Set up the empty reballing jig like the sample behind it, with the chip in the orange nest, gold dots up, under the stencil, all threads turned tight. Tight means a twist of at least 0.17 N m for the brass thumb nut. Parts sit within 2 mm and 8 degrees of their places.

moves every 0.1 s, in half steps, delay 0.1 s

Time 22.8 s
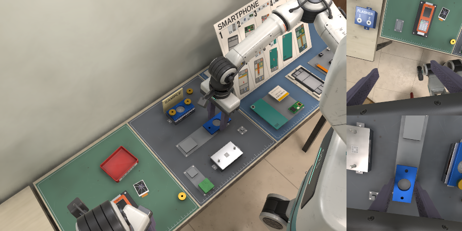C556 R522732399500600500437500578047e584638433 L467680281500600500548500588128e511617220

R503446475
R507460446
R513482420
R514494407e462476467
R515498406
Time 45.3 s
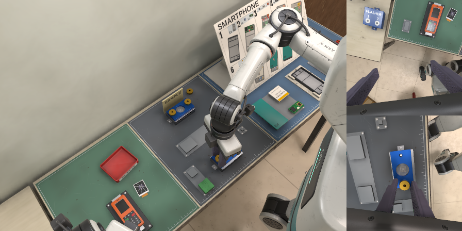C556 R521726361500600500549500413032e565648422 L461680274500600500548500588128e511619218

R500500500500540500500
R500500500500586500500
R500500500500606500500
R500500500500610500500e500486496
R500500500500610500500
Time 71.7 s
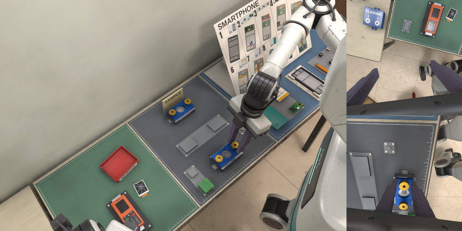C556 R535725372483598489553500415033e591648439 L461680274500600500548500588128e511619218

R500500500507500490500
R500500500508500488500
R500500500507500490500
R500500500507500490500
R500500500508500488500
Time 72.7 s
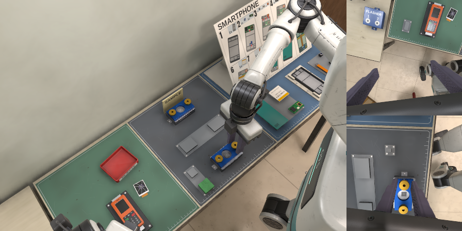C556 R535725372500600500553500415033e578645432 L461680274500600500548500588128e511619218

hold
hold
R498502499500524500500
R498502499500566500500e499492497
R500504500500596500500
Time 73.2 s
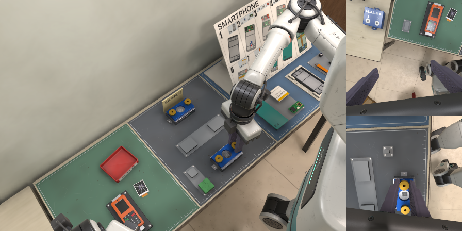C556 R535725372500600500541500409023e578645432 L461680274500600500548500588128e511619218

R500504500500604500500
R500504500500604500500e499490497
R500504500500604500500
R500504500500606500500
R500504500500606500500e500490496
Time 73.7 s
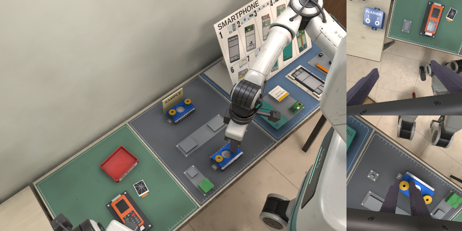C556 R535726372500600500449500414023e578642431 L461680274500600500548500588128e511619218

R500504500500604500500
R500504500500604500500
R500504500500606500500
R500504500500606500500e498486495
R500504500500604500500
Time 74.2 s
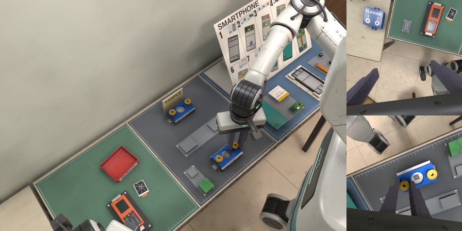C556 R534726372500600500400500496023e578640431 L461680274500600500548500588128e511619218

R500504500500604500500
R500504500500606500500e500488496
R500504500500606500500
R500504500500604500500
R500504500500604500500e499484493
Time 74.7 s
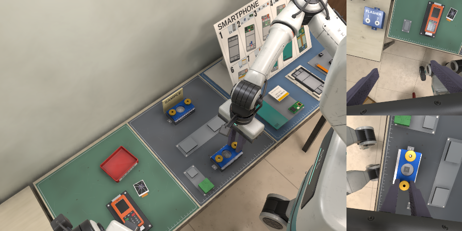C556 R534726372500600500441500581023e578636429 L461680274500600500548500588128e511619218

R500504500500606500500
R500504500500606500500
R500504500500604500500
R500504500500604500500e499484493
R500504500500606500500
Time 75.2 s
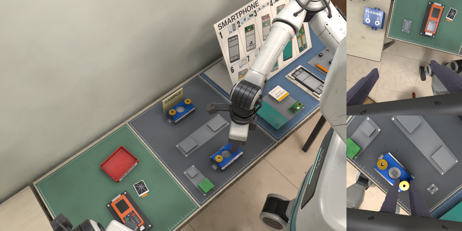C556 R534726372500600500534500594023e578632428 L461680274500600500548500588128e511619218

R500504500500606500500
R500504500500604500500e499480488
R500504500500604500500
R500504500500606500500
R500504500500606500500
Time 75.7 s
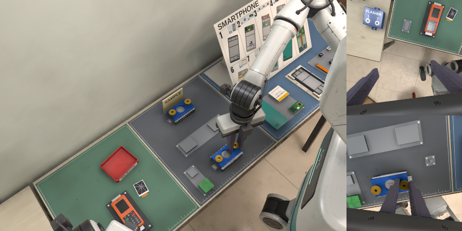C556 R534726372500600500597500524023e578627425 L461680274500600500548500588128e511619218

R500504500500582500510
R500504500500540500508
hold
hold
hold
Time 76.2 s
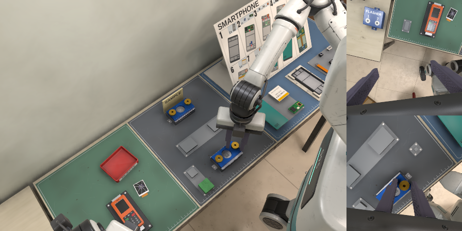C556 R535726372500600500597500477033e578624423 L461680274500600500548500588128e511619218

hold
hold
hold
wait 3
R498500499500456500500e499502502
R498500499500412500500
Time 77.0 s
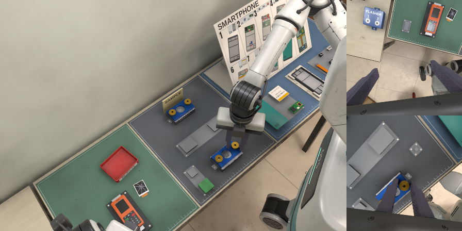C556 R534726372500600500597500477031e578625423 L461680274500600500548500588128e511619218

R500500500500394500500
R502500501500394500500
R500500500500394500500
R500500500500394500500e502514510
R500500500499394502500
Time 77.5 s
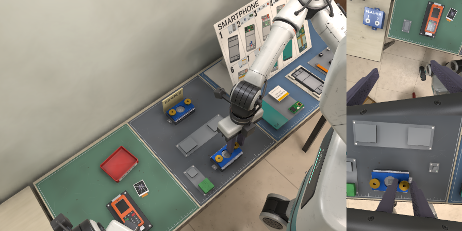C556 R535726372500600500577500564031e578630426 L461680274500600500548500588128e511619218

R500502500500394500500
R500500500500392500500
R500500500500392500500e500512504
R500500500500394500500
R500500500500394500500
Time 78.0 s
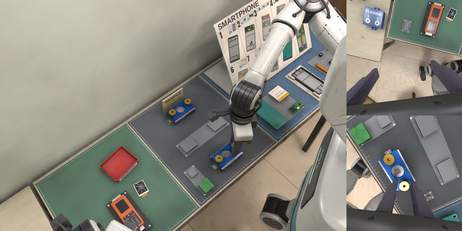C556 R534726372500600500487500599031e578634428 L461680274500600500548500588128e511619218

R500500500500394500500
R500500500500394500500e500510504
R500502500500394500500
R500500500500394500500
R500500500500394500500
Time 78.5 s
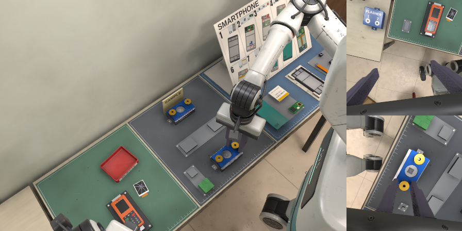C556 R534726372500600500410500543031e578638430 L461680274500600500548500588128e511619218

R500500500500394500500e499508502
R500500500500394500500
R500500500500394500500
R500500500500394500500
R500500500500394500500e498504499
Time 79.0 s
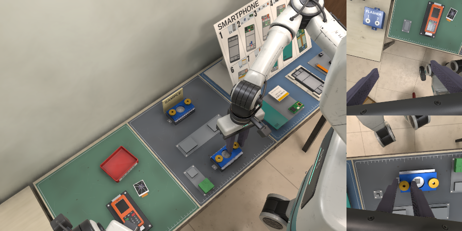C556 R534726372500600500415500447031e578641431 L461680274500600500548500588128e511619218

R500500500500392500500
R500500500502392501500
R500502500502394501500
R500500500500394500500
R500500500501394498500e499504502
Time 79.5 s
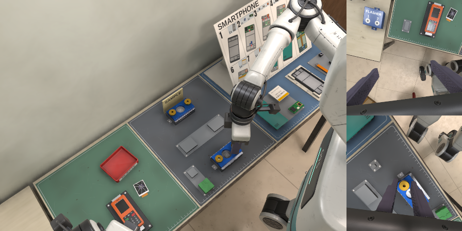C556 R534726372500600500499500400031e578644432 L461680274500600500548500588128e511619218

R500500500500400500469
R500500500500436500500
R500500500500482500500
R500500500502540501500
R500500500500586500500e501490498
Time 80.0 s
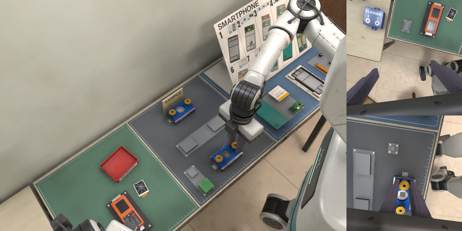C556 R534726372500600500562500421024e578646432 L461680274500600500548500588128e511619218

R500500500500606500500
R500500500500610500500
R500500500500610500500e501488498
R500500500500610500500
R500500500500612500500
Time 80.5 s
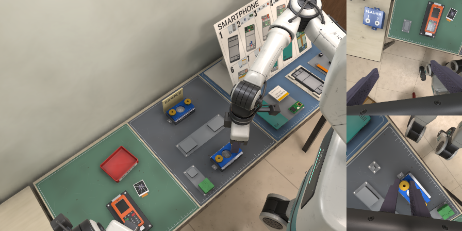C556 R534726372500600500474500403023e578643431 L461680274500600500548500588128e511619218

R500500500500612500500e498488495
R500500500500610500500
R500500500500610500500
R500500500500610500500e500486496
R501500498500610500500
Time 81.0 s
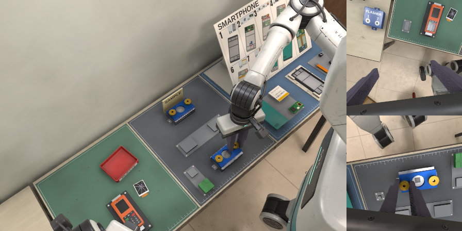C556 R534726372500600500403500474023e578641431 L461680274500600500548500588128e511619218

R500500500500610500500
R498500499499610502500e502486496
R498500499499610502500
R498500499500610500500
R498500499500610500500e502484496
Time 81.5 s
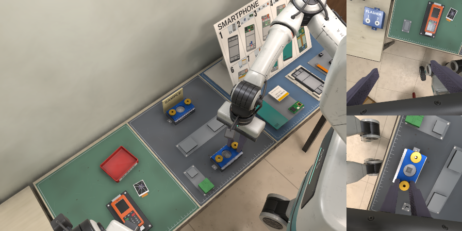C556 R535726372500600500428500570023e578637429 L461680274500600500548500588128e511619218

R498500499499610502500
R498500499499610502500
R498500499499610502500e500480491
R498500499500610500500
R498500499500610500500
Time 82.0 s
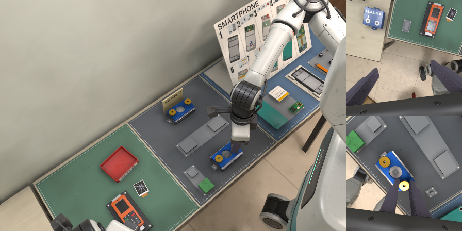C556 R535726372500600500533500594023e578632427 L461680274500600500548500588128e511619218

R498500499499610502500
R500500500500610500500e501478489
R500500500500610500500
R500500500500612500500
R500500500500612500500
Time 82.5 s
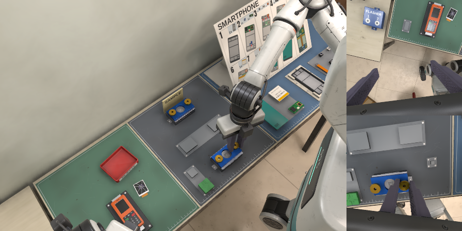C556 R535726372500600500595500530023e578628425 L461680274500600500548500588128e511619218

R500500500500602500510
R500500500500564500508
hold
hold
hold
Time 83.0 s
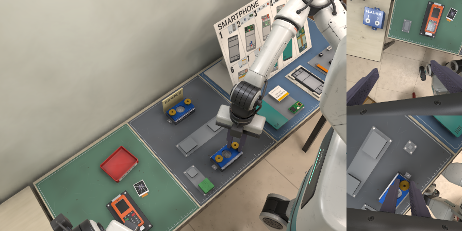C556 R534726372500600500592500461025e578624423 L461680274500600500548500588128e511619218

hold
hold
hold
R500500500500454500500e500502500
R500500500500410500500
R500500500500392500500
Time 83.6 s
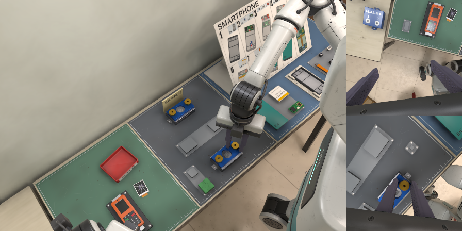C556 R534726372500600500597500474031e578624423 L461680274500600500548500588128e511619218

R500500500500390500500
R499500502500390500500
R500500500500390500500
R498500499499390502500e501514507
R500500500500392500500
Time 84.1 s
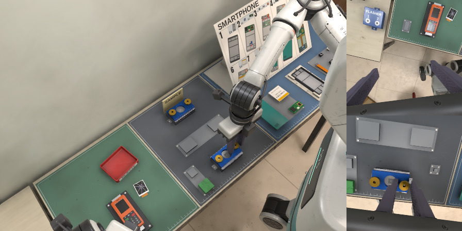C556 R534726372500600500572500569031e578631427 L461680274500600500548500588128e511619218

R500500500500390500500
R500500500500390500500
R500500500499390502500e502512505
R500500500500390500500
R500500500500390500500
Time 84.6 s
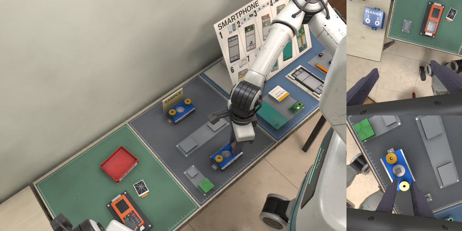C556 R534726372500600500478500598031e578635429 L461680274500600500548500588128e511619218

R500500500500392500500
R502500501500392500500e502510505
R500500500500390500500
R500500500500390500500
R500500500500390500500
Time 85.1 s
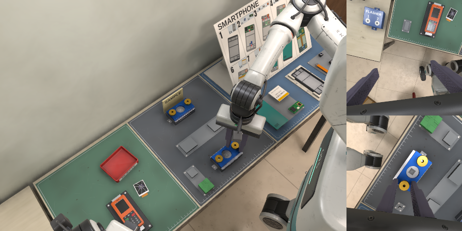C556 R534726372500600500405500531031e578638430 L461680274500600500548500588128e511619218

R500500500500390500500e499508502
R500500500500390500500
R500500500500390500500
R500500500500390500500e499508502
R500500500500390500500
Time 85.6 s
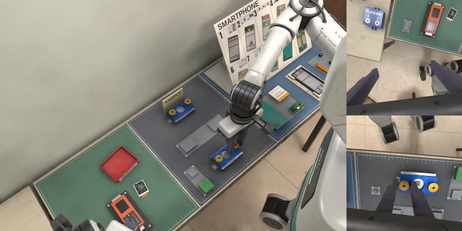C556 R534726372500600500424500434031e578642431 L461680274500600500548500588128e511619218

R500500500502390501500
R500500500502392501500
R500500500500392500500e498504499
R500500500501390498500
R500500500500396500468
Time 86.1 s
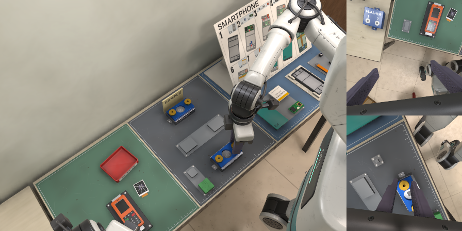C556 R534726372500600500517500401031e578644432 L461680274500600500548500588128e511619218

R500500500500434500500
R500500500500482500500
R500500500500540500500
R500500500500586500500e501490498
R500500500500606500500
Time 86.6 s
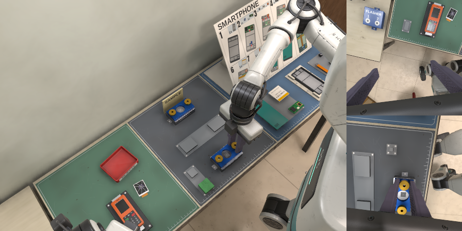C556 R534726372500600500552500414024e578646432 L461680274500600500548500588128e511619218

R500500500500610500500
R500500500500610500500e498488495
R500500500500610500500
R500500500500610500500
R500500500500610500500e500486496
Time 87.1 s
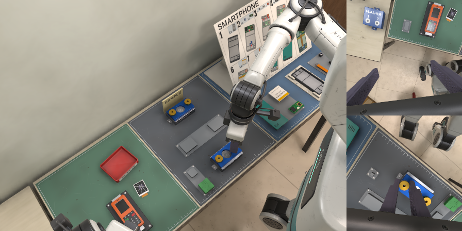C556 R534726372500600500454500411023e578643431 L461680274500600500548500588128e511619218

R500500500500610500500
R500500500500610500500
R500500500500610500500
R500500500500610500500e500486496
R500500500500610500500
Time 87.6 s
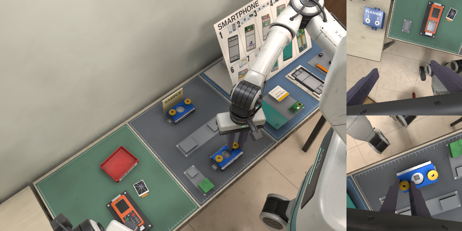C556 R534726372500600500400500494023e578640431 L461680274500600500548500588128e511619218

R500500500500610500500
R500502500500612500500e499482493
R500502500500612500500
R500502500500610500500
R500502500500610500500
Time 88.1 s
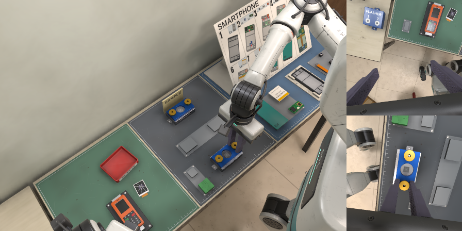C556 R534726372500600500444500583023e578636429 L461680274500600500548500588128e511619218

R500502500500610500500
R500502500500610500500e498482490
R500502500500610500500
R500502500500610500500
R500502500500610500500
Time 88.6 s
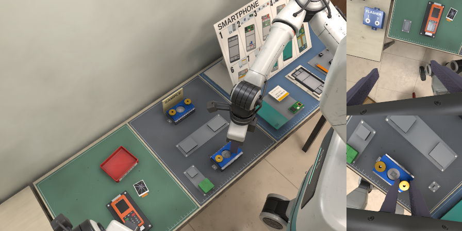C556 R535726372500600500543500590023e578632427 L461680274500600500548500588128e511619218

R500502500500610500500e499478488
R500502500500610500500
R500502500500610500500
R500502500500610500500
R500502500500602500510
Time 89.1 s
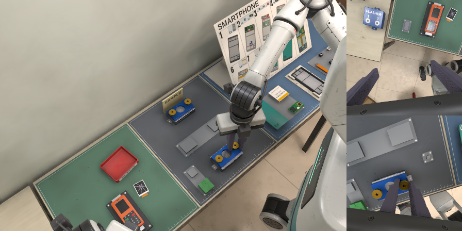C556 R534726372500600500600500509023e578627425 L461680274500600500548500588128e511619218

R500502500500564500508
R500502500500524500500
hold
hold
hold
